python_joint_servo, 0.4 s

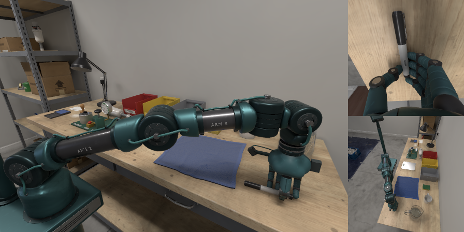R joints 64 67 24 -1 86 -62, 377 -722 20, 3 -5 -100, 100 0 3, 12, tips 0 -16 144, 35 11 146, 12 13 146, -12 14 147, -35 5 144. Camera -130 -651 423, 79 50 -35, 53 -85 -2
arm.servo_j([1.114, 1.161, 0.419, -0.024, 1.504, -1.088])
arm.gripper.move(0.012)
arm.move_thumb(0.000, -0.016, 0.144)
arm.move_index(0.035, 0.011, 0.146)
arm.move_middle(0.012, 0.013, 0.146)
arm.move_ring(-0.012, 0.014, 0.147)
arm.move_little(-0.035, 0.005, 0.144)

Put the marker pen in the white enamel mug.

arm.servo_j([1.092, 0.923, 0.781, 0.014, 1.286, -1.198])
arm.gripper.move(0.000)
arm.move_thumb(0.000, -0.007, 0.140)
arm.move_index(0.035, 0.007, 0.145)
arm.move_middle(0.012, 0.009, 0.145)
arm.move_ring(-0.012, 0.009, 0.145)
